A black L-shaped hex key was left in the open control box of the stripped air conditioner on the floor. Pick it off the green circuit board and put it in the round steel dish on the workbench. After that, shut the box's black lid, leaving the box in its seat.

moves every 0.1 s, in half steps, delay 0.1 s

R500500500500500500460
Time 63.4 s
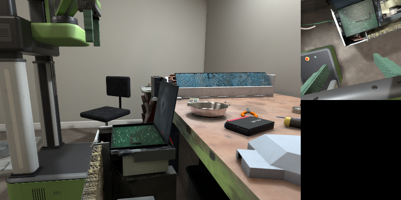C511 R451481411500600500510500400110e438414432

R504500498500504500460
R509500494500510500460
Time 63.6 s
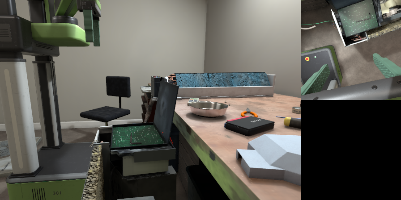C511 R451481411500600500510500400100e438414432

R517500489500522500460
R527500484500534500460
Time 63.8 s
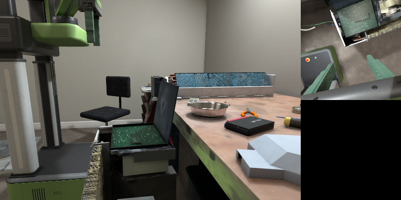C511 R452481411500600500506500400072e438414432

R533500479500544500462
R537500476500548500500
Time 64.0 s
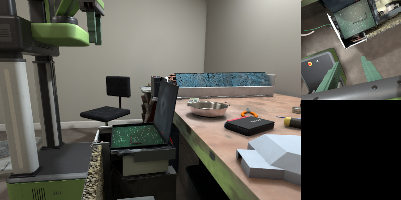C511 R454481409500600500496500400043e440414431

R538500475500550500500
R537500476500550500500
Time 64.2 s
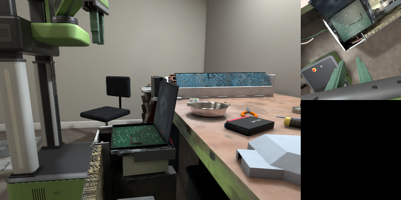C511 R457481407500600500481500402026e443414428

R539500477500550500500
R537500476500550500500
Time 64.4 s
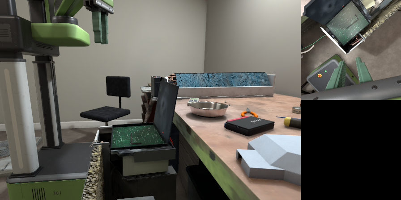C511 R461481405500600500467500406026e446414426

R538500475498550499500
R538500475498550499500
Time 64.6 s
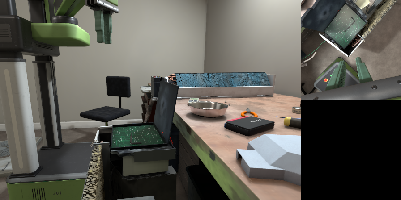C511 R464481403499600500453500412026e449414424

R537500476498548499500
R537500476500548500500
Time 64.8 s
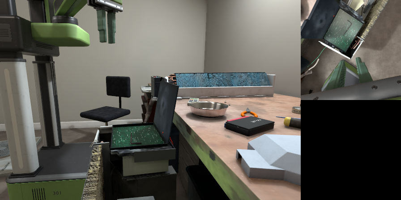C511 R467481401500600500441500420026e452414422

R537500476500548500500
R539500477500550500500
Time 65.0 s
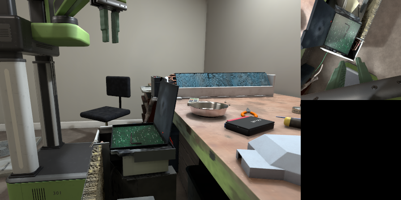C511 R471481398500600500427500431026e457414418

R539500477500550500500
R537500476501550498500
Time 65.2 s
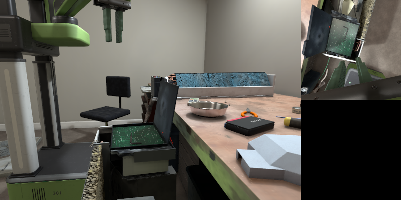C511 R474481396499600500418500443026e460414416

R538500475501550498500
R538500475498548499500
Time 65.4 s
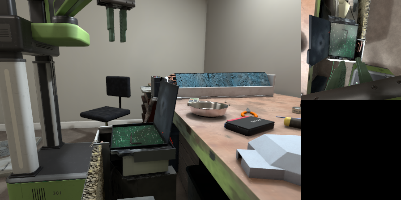C511 R477481394500600501410500456026e462414414

R538500475498548499500
R537500476498548499500
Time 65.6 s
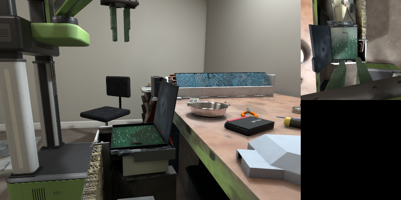C511 R480481392500600500406500466026e464414413

R532500480500542500500
R523500486500532500500
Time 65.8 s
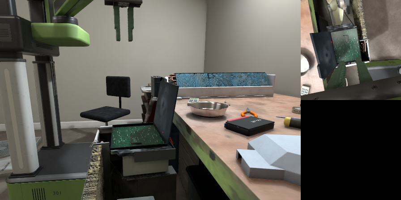C511 R483481390500600500402500482026e468414410

R513500492500518500500
hold
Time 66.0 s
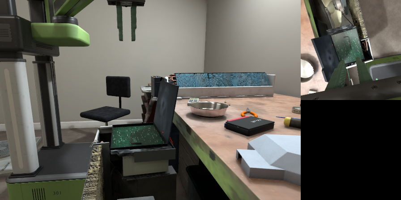C511 R485481389500600500401500488026e469414409

hold
hold
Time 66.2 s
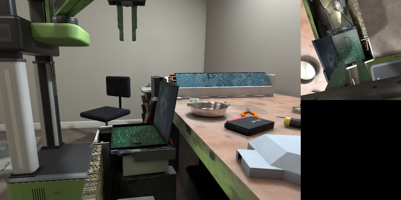C511 R485481389500600500400500490026e470414409

hold
R502502501
R502508501e500508500
R502518501e500518500
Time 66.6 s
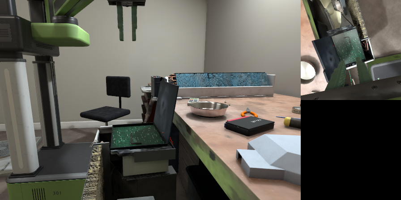C511 R485481389500600500400500490026e470414409

R500528500e500528500
R500538500e500538500
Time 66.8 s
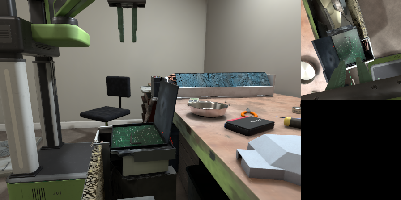C511 R485483389500600500400500490026e470415409

R500548500e500546500
R500558500e500552500
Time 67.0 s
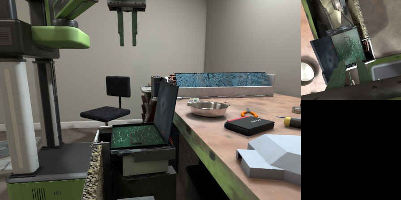C511 R485486389500600500400500490026e470418409

R500566500e500556500
R500572500e500558500
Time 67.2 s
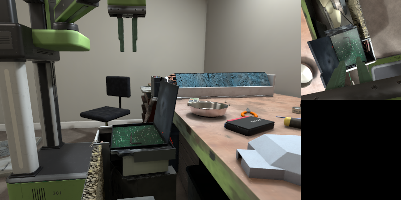C511 R485491389500600500400500490026e470422409

R500568500e500556500
R500570500e500556500
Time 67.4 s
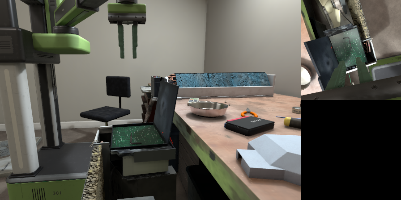C511 R485497389500600500400500490026e470430409

R500572500e500556500
R500570500e500556500
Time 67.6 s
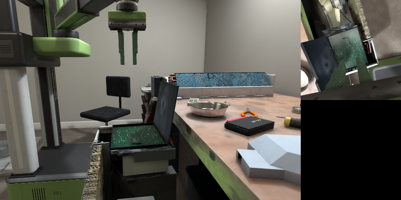C511 R485501389500600500400500490026e470432409

R500570500e501556498
R501570498e501556498
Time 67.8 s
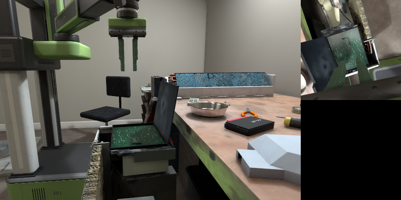C511 R485506389500600500400500490026e470437409

R501570498e501556498
R500570500e500556500
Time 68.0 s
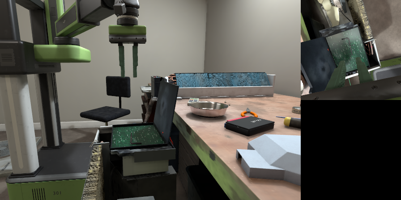C511 R485512389500600500400500490026e470445409

R500570500e500556500
R500570500e500556500
